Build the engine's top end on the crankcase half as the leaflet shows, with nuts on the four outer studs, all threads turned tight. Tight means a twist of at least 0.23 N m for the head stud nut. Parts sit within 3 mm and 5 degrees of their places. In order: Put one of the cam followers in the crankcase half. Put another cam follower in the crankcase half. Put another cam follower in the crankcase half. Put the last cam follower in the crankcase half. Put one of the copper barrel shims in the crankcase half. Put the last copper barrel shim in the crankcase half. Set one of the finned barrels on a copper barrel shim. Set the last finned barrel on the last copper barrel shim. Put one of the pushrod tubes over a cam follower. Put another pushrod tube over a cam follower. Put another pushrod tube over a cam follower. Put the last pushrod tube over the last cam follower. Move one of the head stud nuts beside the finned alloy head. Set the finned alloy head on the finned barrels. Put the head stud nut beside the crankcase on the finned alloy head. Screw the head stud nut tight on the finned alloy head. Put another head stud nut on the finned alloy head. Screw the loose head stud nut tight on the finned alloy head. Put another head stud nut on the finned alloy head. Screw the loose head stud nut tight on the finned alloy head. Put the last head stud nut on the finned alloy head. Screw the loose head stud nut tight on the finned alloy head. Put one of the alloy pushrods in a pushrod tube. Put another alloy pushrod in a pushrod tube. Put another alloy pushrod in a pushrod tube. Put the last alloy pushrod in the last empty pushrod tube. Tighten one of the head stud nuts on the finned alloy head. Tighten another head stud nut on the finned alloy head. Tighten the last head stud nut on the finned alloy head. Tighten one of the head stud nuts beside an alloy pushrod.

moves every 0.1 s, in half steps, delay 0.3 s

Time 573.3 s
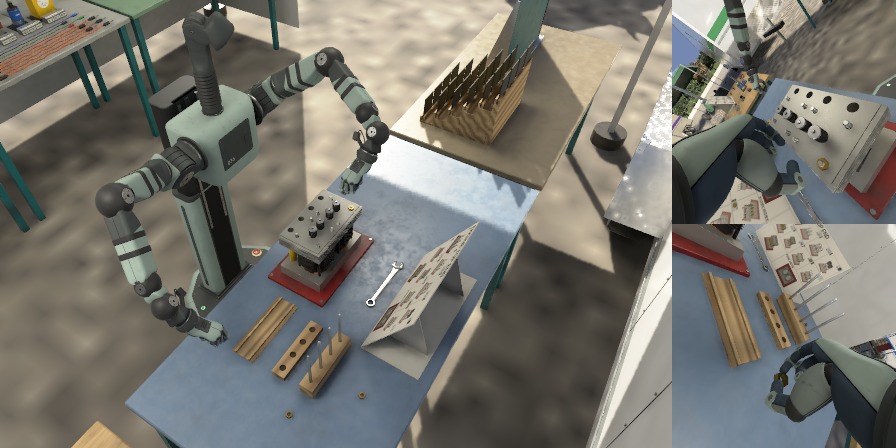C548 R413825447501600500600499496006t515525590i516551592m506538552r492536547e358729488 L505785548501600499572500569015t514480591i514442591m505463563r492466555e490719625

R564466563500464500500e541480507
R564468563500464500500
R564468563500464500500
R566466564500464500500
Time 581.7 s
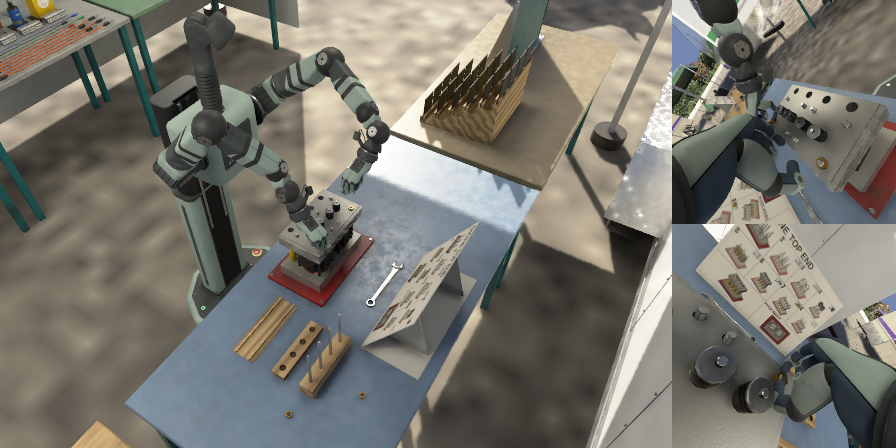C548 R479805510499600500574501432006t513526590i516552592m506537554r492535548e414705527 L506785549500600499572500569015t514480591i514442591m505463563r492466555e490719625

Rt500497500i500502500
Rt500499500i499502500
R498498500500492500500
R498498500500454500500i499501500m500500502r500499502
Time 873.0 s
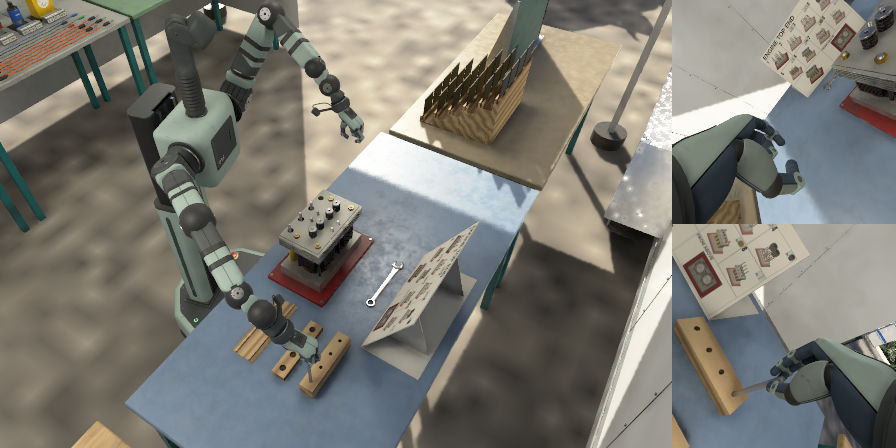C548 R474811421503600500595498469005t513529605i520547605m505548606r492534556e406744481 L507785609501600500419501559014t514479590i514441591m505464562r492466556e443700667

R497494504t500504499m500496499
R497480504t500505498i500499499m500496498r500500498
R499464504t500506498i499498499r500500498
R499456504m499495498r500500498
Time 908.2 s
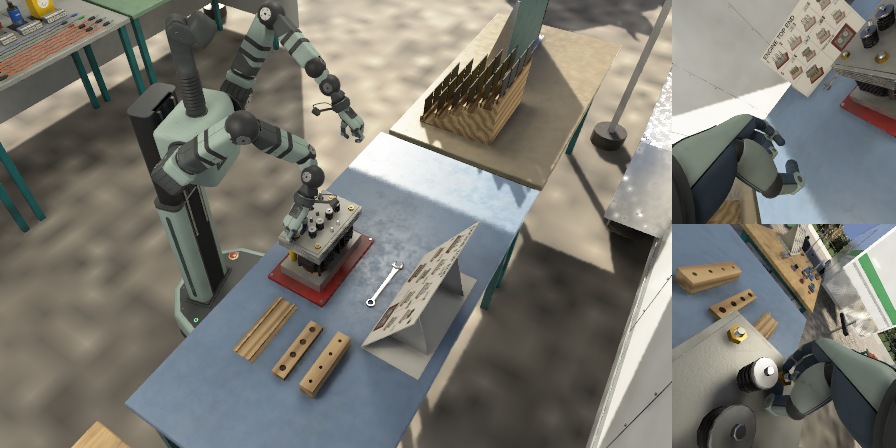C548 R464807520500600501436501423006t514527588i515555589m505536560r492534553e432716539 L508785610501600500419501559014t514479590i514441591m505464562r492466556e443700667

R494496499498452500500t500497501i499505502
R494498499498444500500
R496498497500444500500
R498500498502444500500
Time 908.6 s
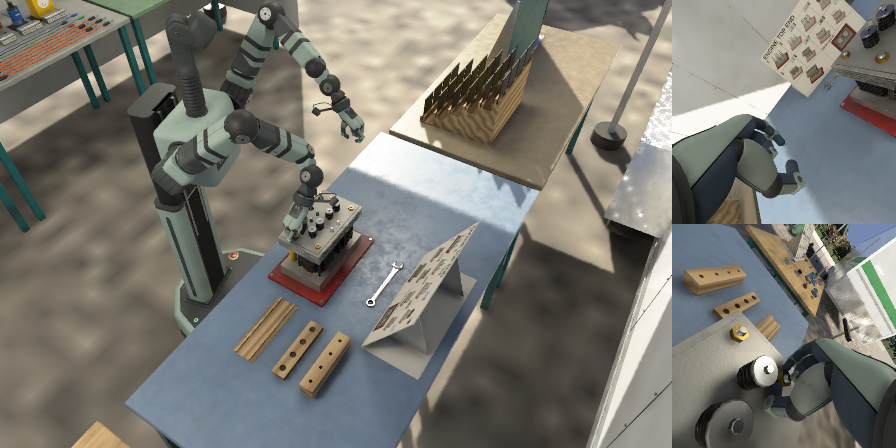C548 R464806520499600501448500415014t514521590i514558592m505536562r492534555e429713540 L508785610500600499419501559014t514479590i514441591m505464562r492466556e443700667

R498500498502450500500i500499500
R498500500500470498500
Ri500498500
hold
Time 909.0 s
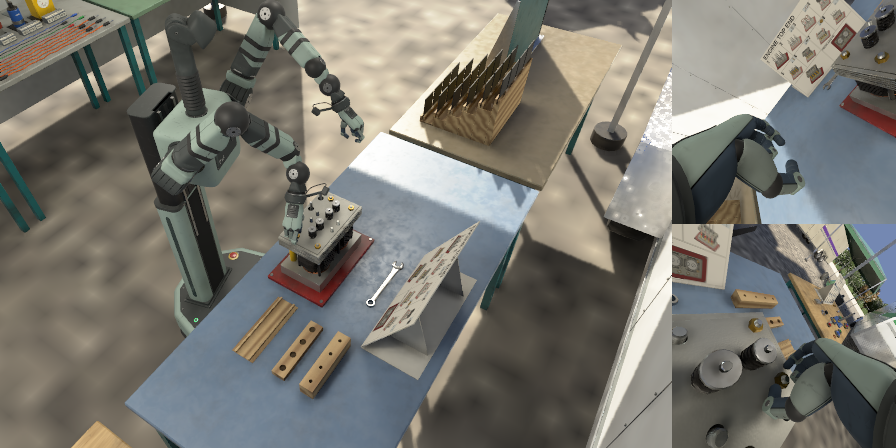C548 R463806520499600501488500401016t514520591i514560592m505536563r492534555e424708539 L508785610501600499419501559014t514479590i514441591m505464562r492466556e443700667

Ri500499499
Ri500499499
R496500499500500500500t500501500
R494498499500490500500
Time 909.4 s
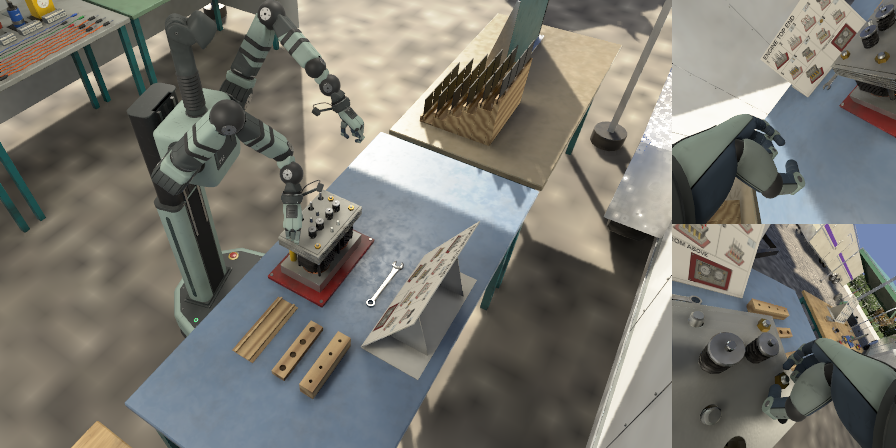C548 R463806520500600500497500400015t514520591i514558592m505536563r492534555e423707539 L508785610500600499419501559014t514479590i514441591m505464562r492466556e443700667

R494498501500474500500
R496498501500474500500t500503500i500497501
Rt500505500i500495501
hold
R498500500i501494500
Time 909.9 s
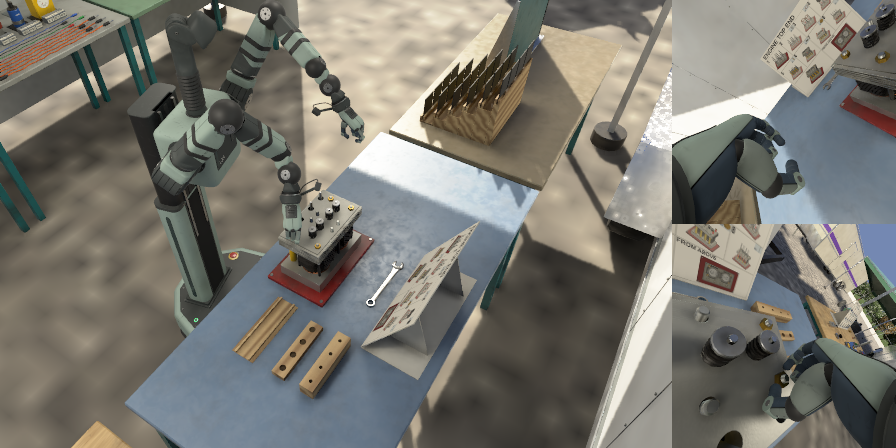C548 R463806520499600500509500400014t514521591i514558591m505536563r492534555e421705538 L508785610501600499419501559014t514479590i514441591m505464562r492466556e443700667

Ri501494499
Rt500498499i501496499
Rt500504497i501493496m500500499r500500499
Rt501511494i502488492m500500497r500500497
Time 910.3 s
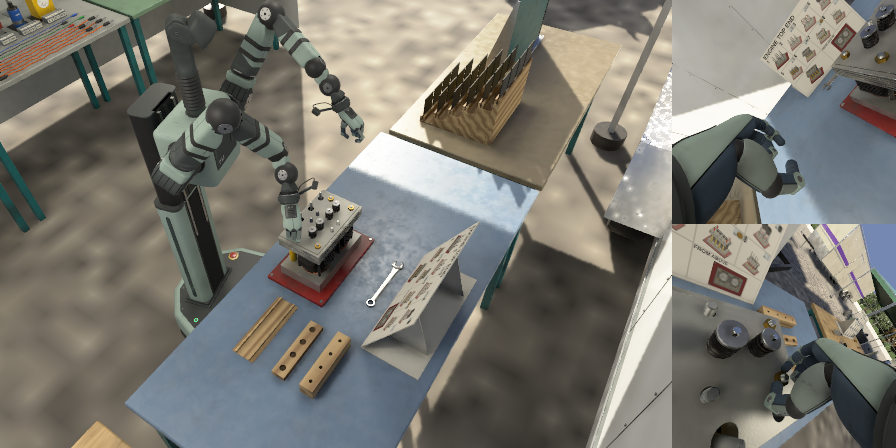C548 R463806520499600500512500401007t514525591i515553592m505536563r492534555e421705538 L508785610500600499419501559014t514479590i514441591m505464562r492466556e443700667

Rt502516492i503484489
Rm500500497
Rt502516492i504483489m500500497r500500498
Rr500500498
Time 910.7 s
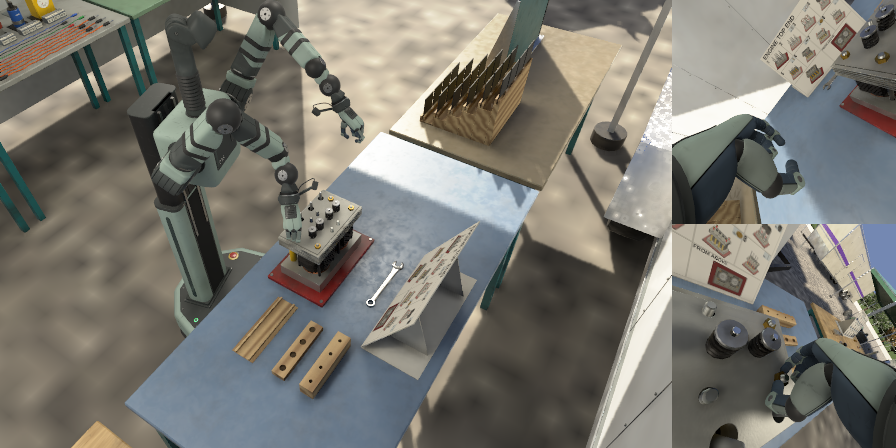C548 R463807520499600500512500401005t514526590i515551592m505536560r492534553e421705538 L508785609501600500419501559014t514479590i514441591m505464562r492466556e443700667

R498498500500510500500m500500497r500500498
R498498502500528500500i504482489r500500498
R498500502500538500500
R496500501500540500500m500500498r500500498
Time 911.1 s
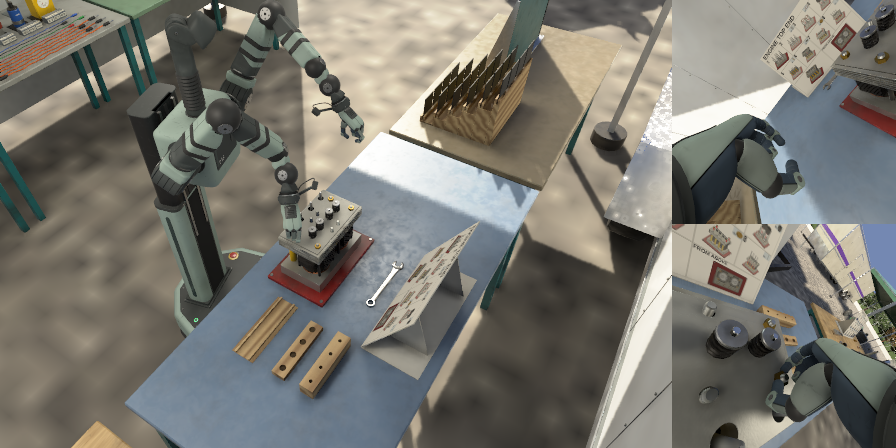C548 R463806520499600501509501400005t514526590i515551592m505536557r492534551e421706538 L508785610501600500419501559014t514479590i514441591m505464562r492466556e443700667

R496500501500542500500
R496500501500542500500
R495500503500542500500t506516492m500501498r500501499
R495500503500542500500
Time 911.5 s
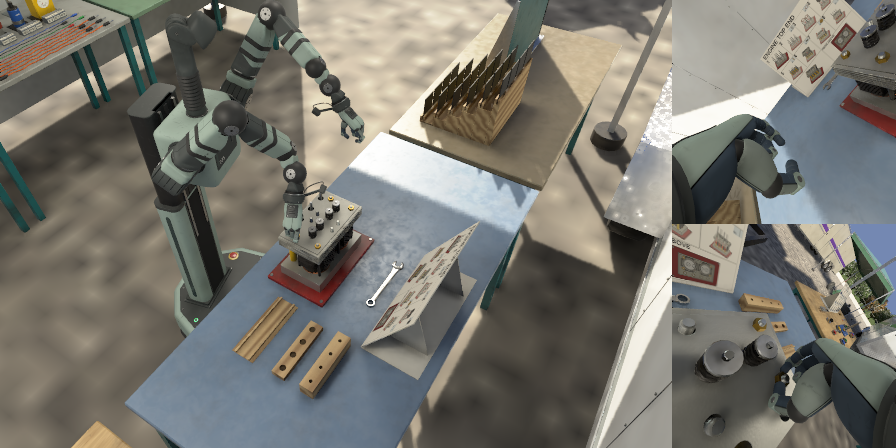C548 R463806520499600500479500402005t511526590i515551592m505536555r492534548e425709540 L508785610501600500419501559014t514479590i514441591m505464562r492466556e443700667

R493500503502530500500
R493500503502514500500
Rt508516491r499501499
hold
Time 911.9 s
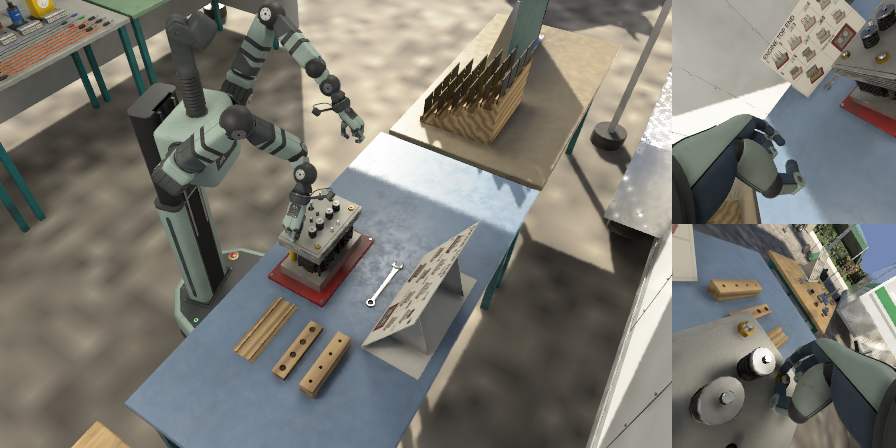C548 R463806520500600500453500412006t510526590i515551592m505537553r492535548e429712540 L508785609500600500419501559014t514479590i514441591m505464562r492466556e443700667

hold
Rt505514493i503485490
Rt502506498i501493497
Rt499500500i500500501
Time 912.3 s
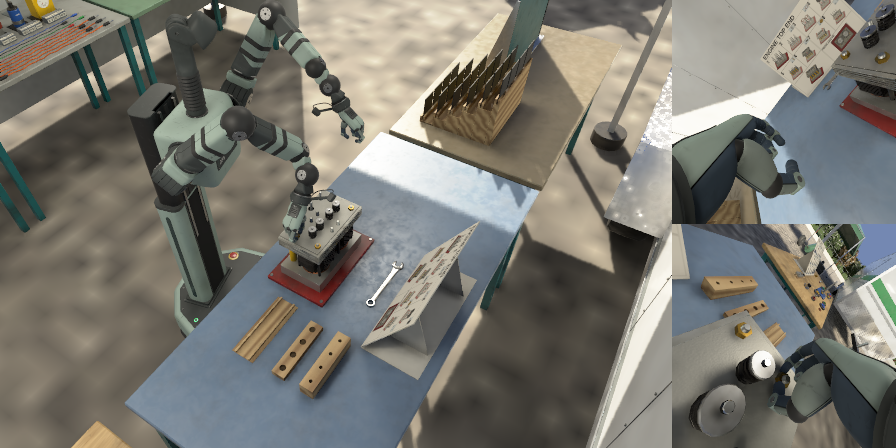C548 R463806520500600501451500413006t512526590i515551592m505537553r491536547e429713540 L508785609501600500419501559014t514479590i514441591m505464562r492466556e443700667

Rt499499500i500501500
hold
Rt499498500i500501499
Rt499497500i499502499
Rt500494501i499507499m500500502r500499502
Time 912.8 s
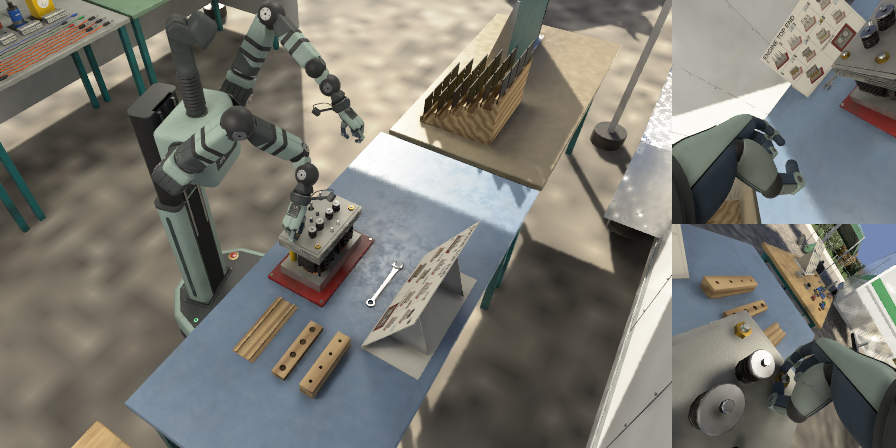C548 R463806520500600501451500413007t512525590i515553593m505537553r491536547e429713540 L508785610501600499419501559014t514479590i514441591m505464562r492466556e443700667

Rt501496500m500500505r501498505
Rt502499500m500499507r501498506
Ri499500500m500499506r500499505
Rt502501500i500499500m500500505r500500504
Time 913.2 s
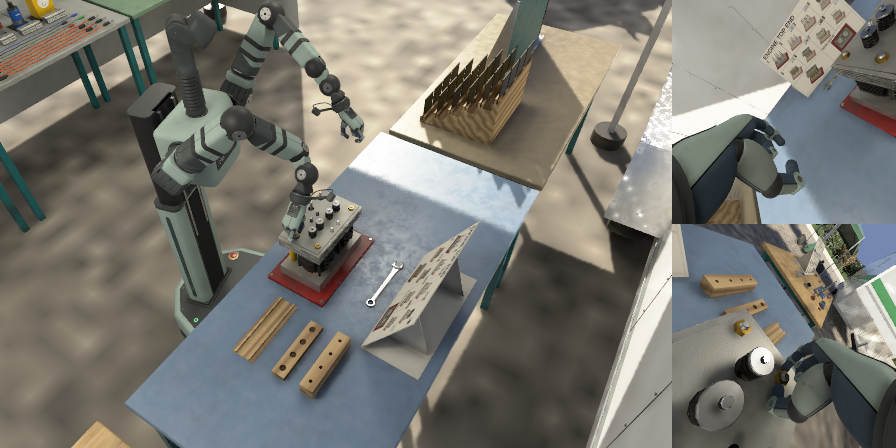C548 R463806521499600501451500413014t511520591i514557592m505537554r491535548e429713540 L508785610500600499419501559014t514479590i514441591m505464562r492466556e443700667

Rm500500503
Ri500499500r500500502
hold
R496498499
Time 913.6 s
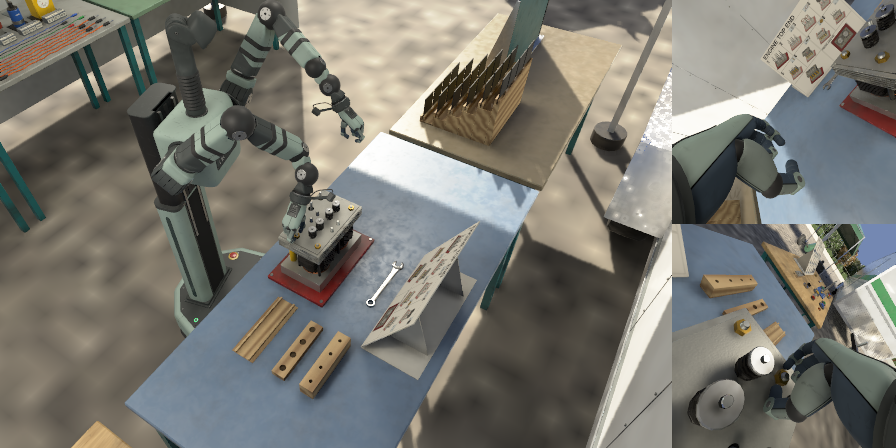C548 R463806521499600501451500413015t514520591i514559592m505536561r492534554e429713540 L508785610501600499419501559014t514479590i514441591m505464562r492466556e443700667

R496480499
R498458500
R498450500500496500500
R496454499500490500500
R496466497500480500500
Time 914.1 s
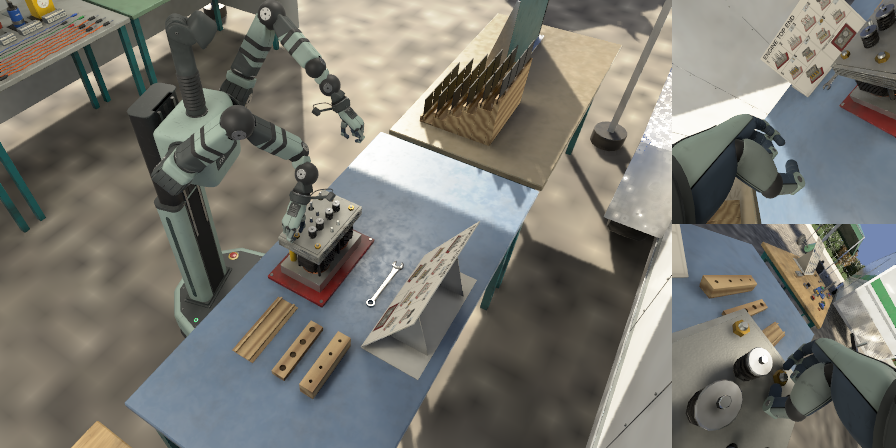C548 R463803520499600501451500413014t514521591i514558592m505536562r492534555e427710541 L508785610500600500419501559014t514479590i514441591m505464562r492466556e443700667

R496478497500470500500
R498484500500466500500
R498484500500464500500
R498484500500464498500
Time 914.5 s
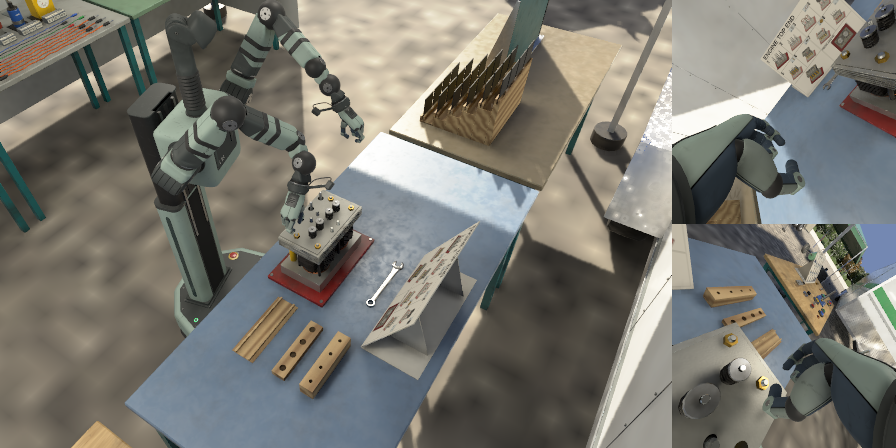C548 R463795520499600501462500408014t514521591i514558592m505536562r492534555e421705543 L508785610501600499419501559014t514479590i514441591m505464562r492466556e443700667

R498486498500466498500
R501490496500466500500
R501492496500464500500
R503494496500464498500
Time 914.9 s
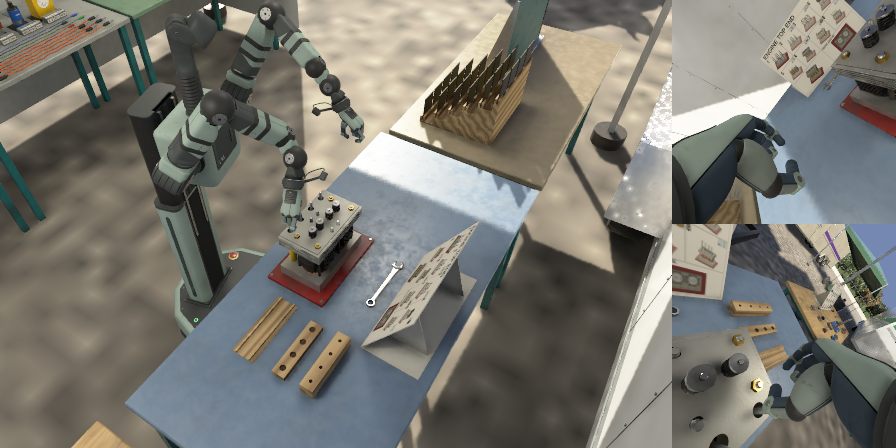C548 R463791521500600501488501401014t514521591i514558592m505536562r492534555e415700542 L508785610500600499419501559014t514479590i514441591m505464562r492466556e443700667

R503496496500466500500
R503498492500466500500
R505502493500464500500
R507504493500464498500
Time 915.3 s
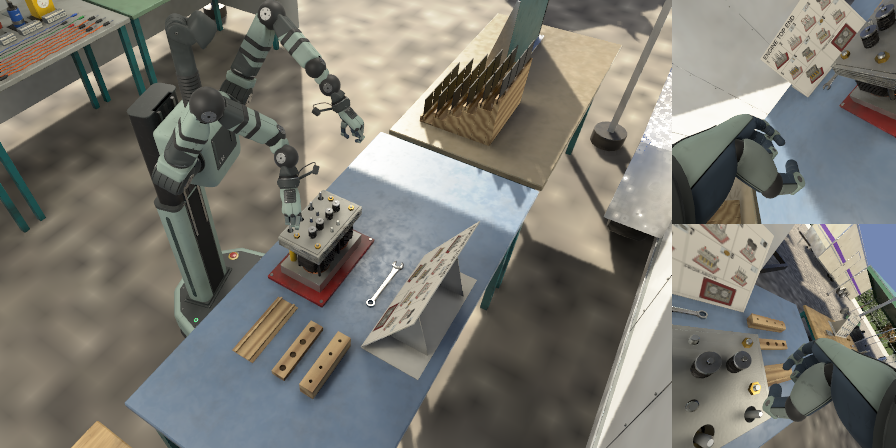C548 R464790520500600500515501401014t514521591i514558592m505536562r492534555e410697539 L508785610500600499419501559014t514479590i514441591m505464562r492466556e443700667

R508506491500466498500
R508506491500466500500
R508506491500466500500e490504460
R508508491500464498500
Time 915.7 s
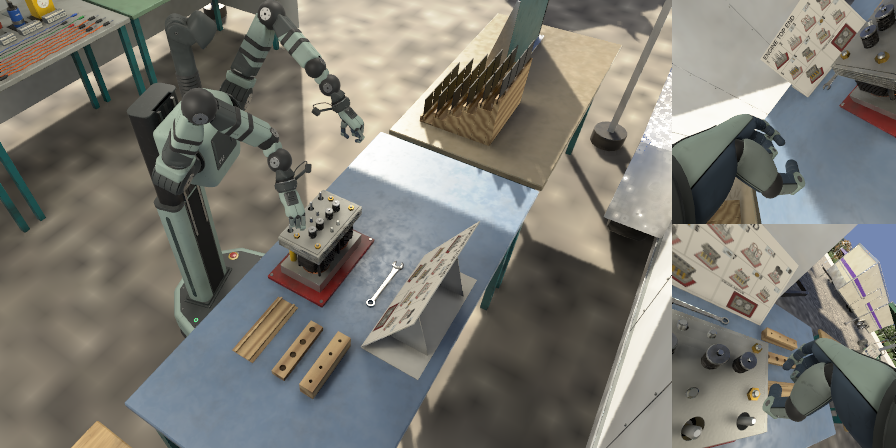C548 R466791518500600500542500409014t514521591i514558592m505536562r492534555e406696534 L508785610501600499419501559014t514479590i514441591m505464562r492466556e443700667

R508508491500464498500
R508506491500466500500
R507506493500466500500
R507508493500466500500
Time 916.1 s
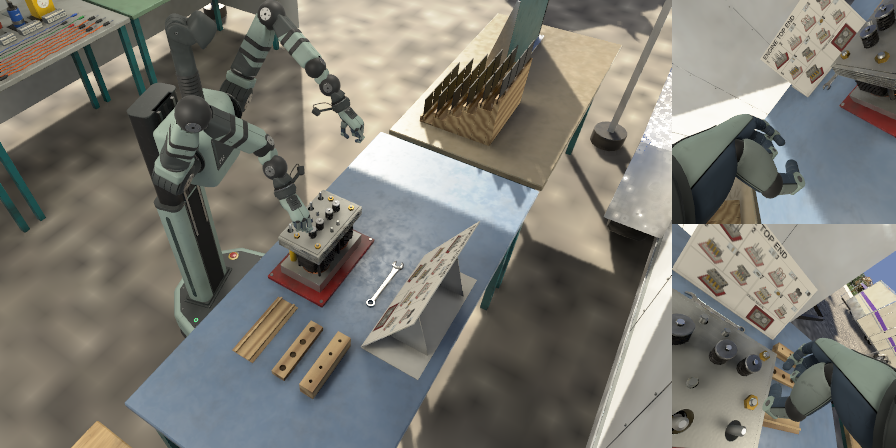C548 R468793517500600500565500424014t514521591i514558592m505536562r492534555e403697525 L508785610500600499419501559014t514479590i514441591m505464562r492466556e443700667

R508508491500464500500
R508506491500464498500
R508506491500466498500
R508506491500466500500
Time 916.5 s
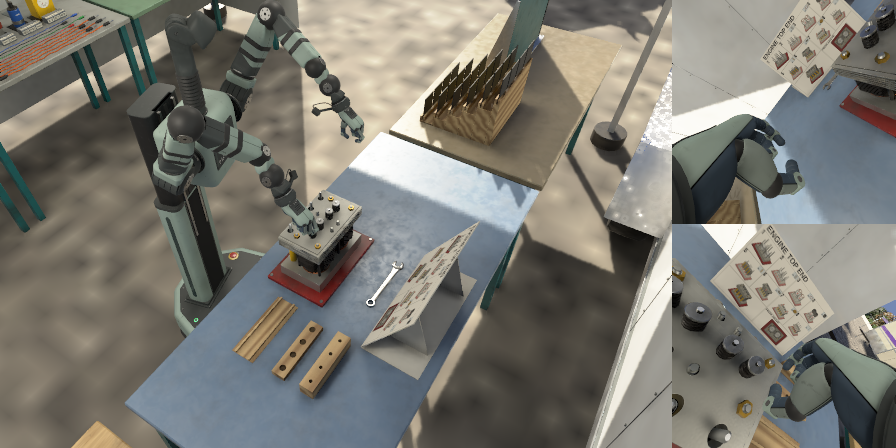C548 R470795515499600500583501444014t514521591i514558592m505536562r492534555e400699516 L508785610501600499419501559014t514479590i514441591m505464562r492466556e443700667

R508506491500464500500
R509506493500464500500
R507508493500464500500
R507508493500466500500
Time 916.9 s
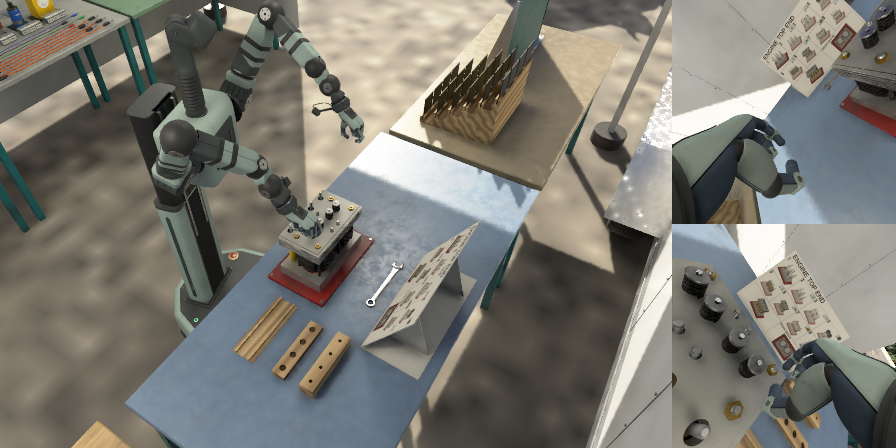C548 R473796514500600501595500468014t514521591i514558592m505536562r492534555e397703506 L508785609501600500419501559014t514479590i514441591m505464562r492466556e443700667

R507508493500466500500
R509506493500464500500
R507508493500464500500
R507508493500464500500
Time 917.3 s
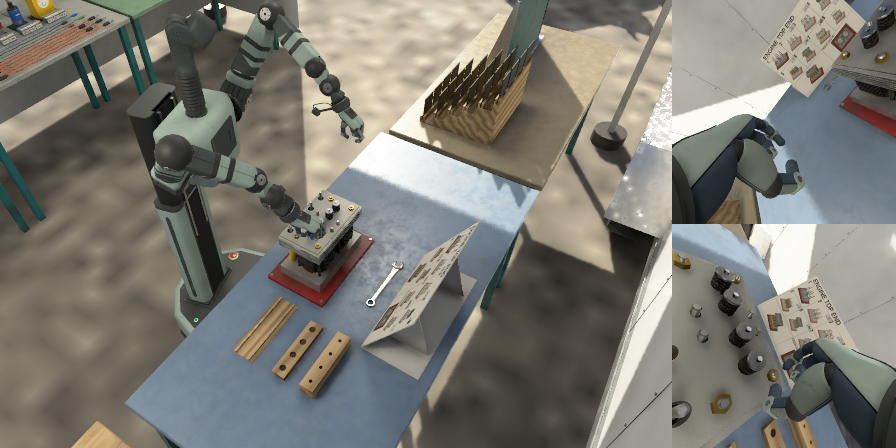C548 R475798512500600501600500495014t514521591i514558592m505536562r492534555e395708499 L508785609501600500419501559014t514479590i514441591m505464562r492466556e443700667

R509508493500466500500
R509506493500466500500
R507506495500468500500
R505504497500474500500
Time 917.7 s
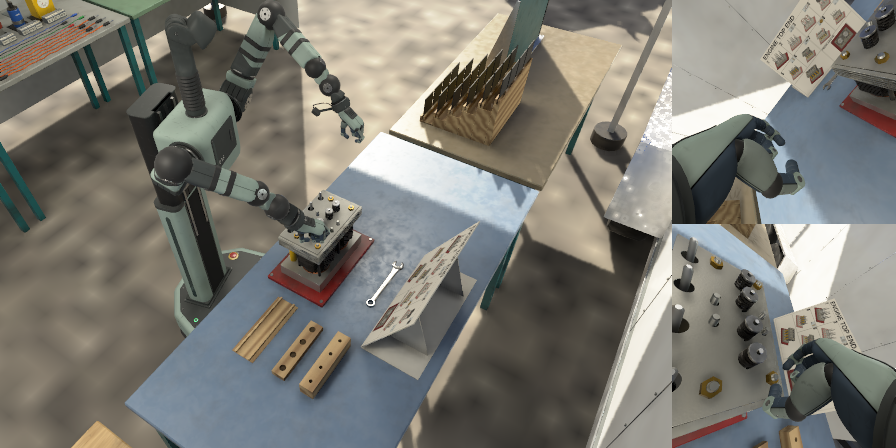C548 R477800510499600501597501523014t514521591i514558592m505536562r492534555e396712495 L508785609501600500419501559014t514479590i514441591m505464562r492466556e443700667

R502504498500482500500
R500502500500490498500
Re501510492
hold
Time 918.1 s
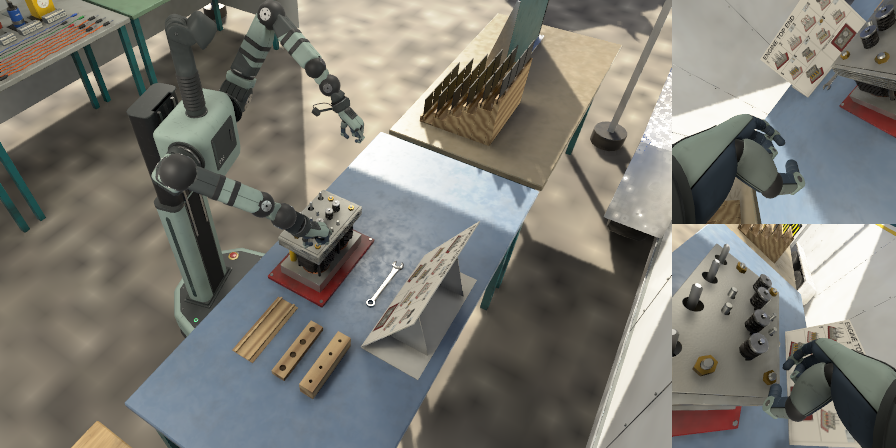C548 R479801509499600501590500544014t514521591i514558592m505536562r492534555e399715493 L508785609501600500419501559014t514479590i514441591m505464562r492466556e443700667

hold
hold
hold
R500498502
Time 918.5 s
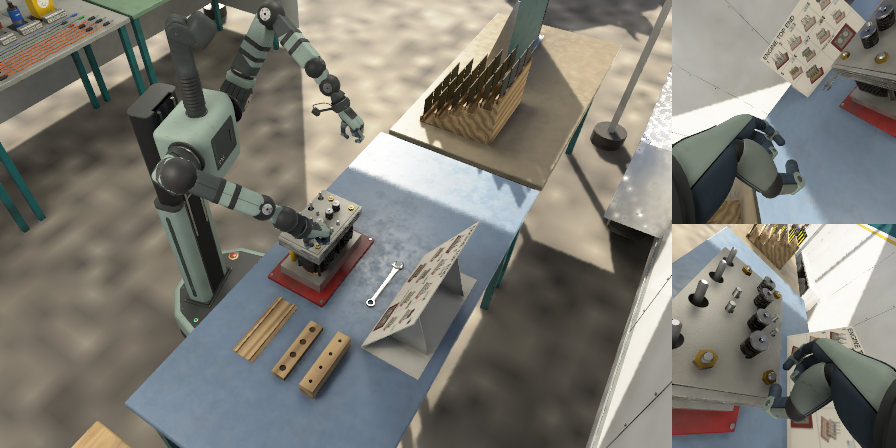C548 R479802509500600501589500546014t514521591i514558592m505536562r492534555e398716492 L508785609501600500419501559014t514479590i514441591m505464562r492466556e443700667

R499498504
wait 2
R499510506500496502500
R498520512500492502500
R499522508500494502500
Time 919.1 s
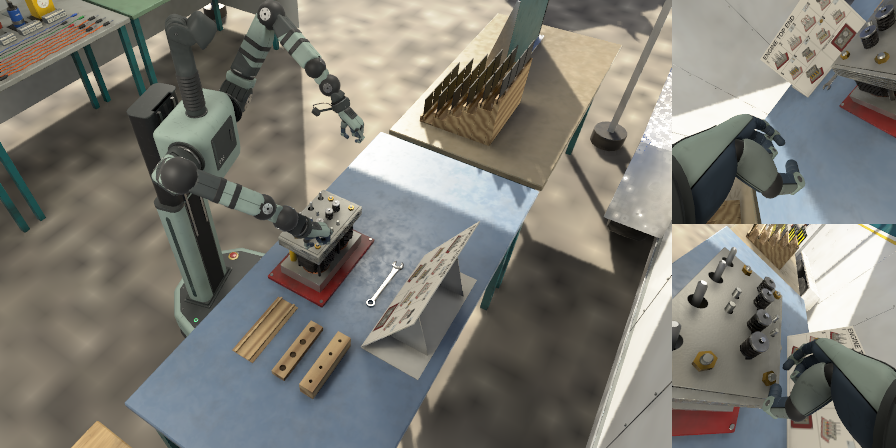C548 R480802509500600501589500546014t514521591i514558592m505536562r492534555e399716493 L508785609501600500419501559014t514479590i514441591m505464562r492466556e443700667

R497518504t500501500i500498500
Rt501504500i501495500
Ri501495500
R498500500t500504500i500495500
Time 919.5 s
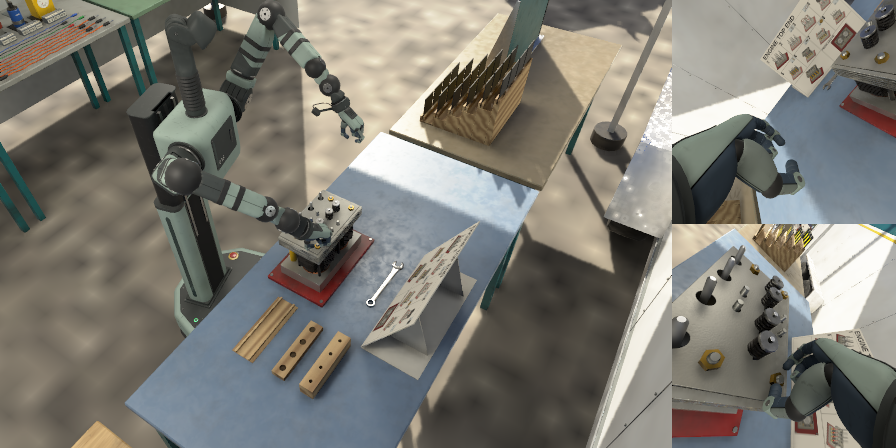C548 R480806511498600501587501550014t514521591i514558592m505536562r492534555e402718493 L508785609501600500419501559014t514479590i514441591m505464562r492466556e443700667

Rt500501500i501495500
Rt499497500i500495500
Rt500501499i501498499
Rt500509496i501493496m500500498r500500498
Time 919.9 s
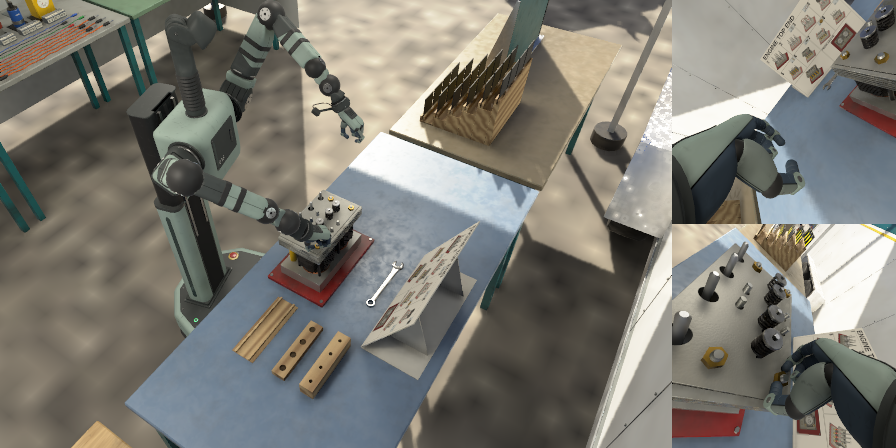C548 R479807511498600501587501550008t515524591i515552592m505536562r492534555e402718492 L508785609501600500419501559014t514479590i514441591m505464562r492466556e443700667

Rt502516492i503488492m500500497
Rt502517491i503486491r500500497
R498498502t502518491i503484491m500500497
Rm500500497r500500498
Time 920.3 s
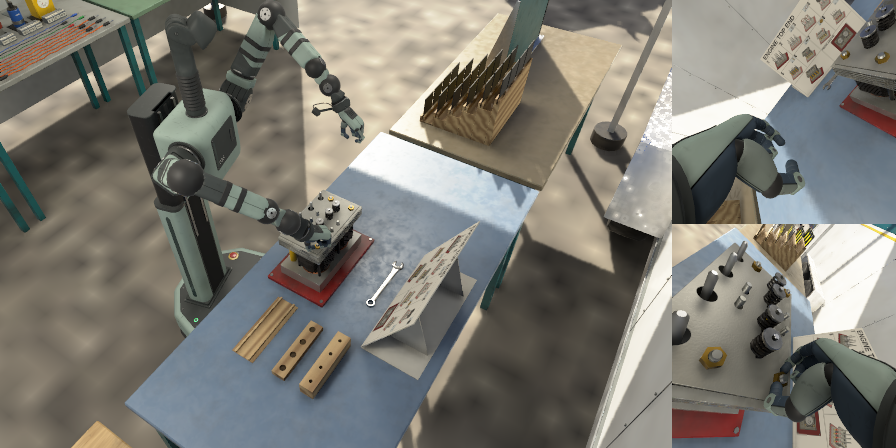C548 R480807511498600501587501550006t514524590i515550591m505536561r492534554e402718492 L508785609501600500419501559014t514479590i514441591m505464562r492466556e443700667

R498498502500502500500r500500498
R498498502500518500500i503484490m500500497r500500498
R498498502500534500500
R498498502500542500500m500500498r500500498
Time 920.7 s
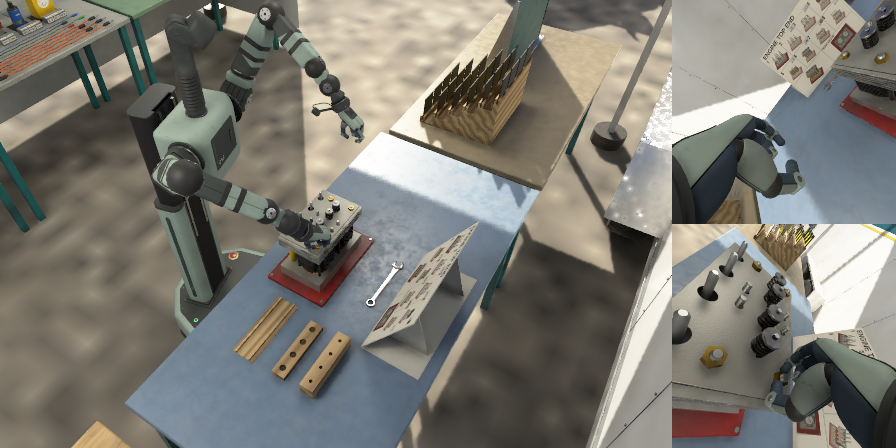C548 R480807511498600501587501549006t515525591i516550592m505537557r492534552e402718492 L508785609501600500419501559014t514479590i514441591m505464562r492466556e443700667

R498498500500544500500
R498500500500542500500t506517490m500501498r500501498
R498500500500544500500
R498500498500544500500
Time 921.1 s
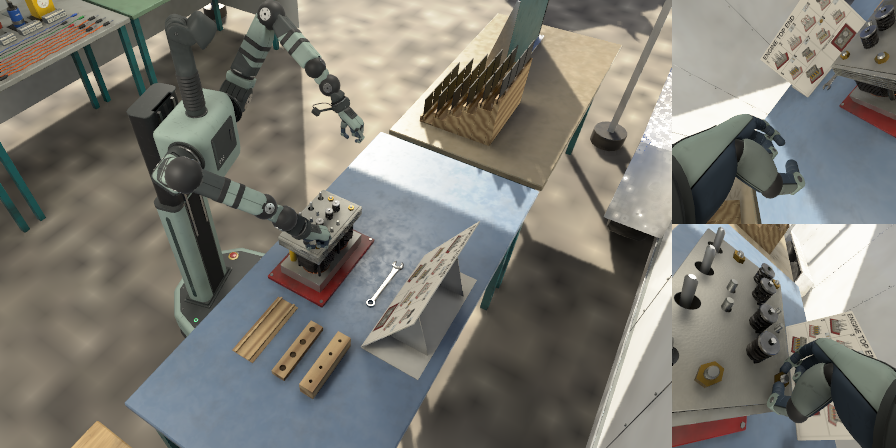C548 R479807511498600501597501526005t511525591i515550592m505537555r492534550e401715494 L508785610501600500419501559014t514479590i514441591m505464562r492466556e443700667

R498500498498540500500
R498500500498526500500r500501499
hold
hold
